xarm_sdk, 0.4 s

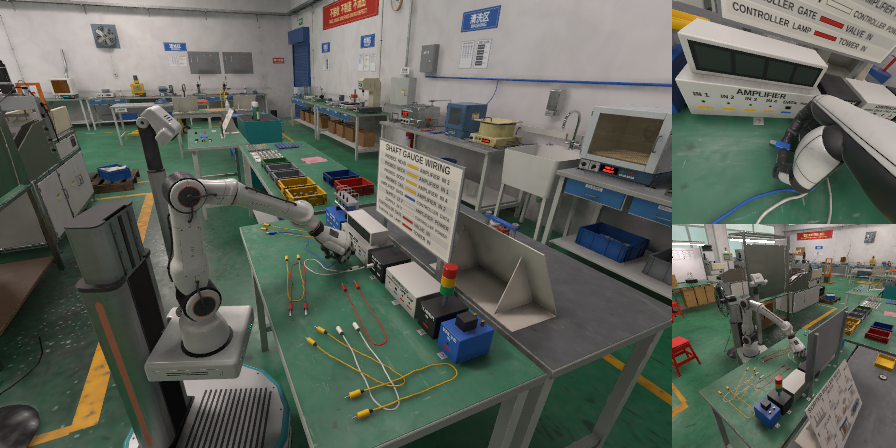R 531 304 830, 4 29 -96, 99 -13 0, 0, tips 24 51 153, 26 80 156, 9 64 90, -14 59 81, -31 59 73. Base. Camera 469 -904 1554, 4 91 -42, 100 -4 0
arm.set_servo_cartesian([531.4, 304.1, 830.2, -179.8, -16.9, 82.5])
arm.set_gripper_position(0)
arm.move_thumb(24.4, 51.2, 153.4)
arm.move_index(25.9, 80.5, 155.7)
arm.move_middle(9.4, 63.5, 89.5)
arm.move_ring(-14.3, 59.0, 80.5)
arm.move_little(-30.9, 58.9, 72.7)
base.move(0.0, 0.0, 0.0)

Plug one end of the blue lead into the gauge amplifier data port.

arm.set_servo_cartesian([533.1, 300.6, 896.2, -180.3, -17.0, 63.6])
arm.move_thumb(26.3, 62.2, 149.5)
arm.move_index(27.9, 69.4, 150.8)
arm.move_middle(9.4, 64.5, 89.0)
arm.move_ring(-14.3, 61.0, 79.5)
arm.move_little(-30.3, 58.8, 72.3)
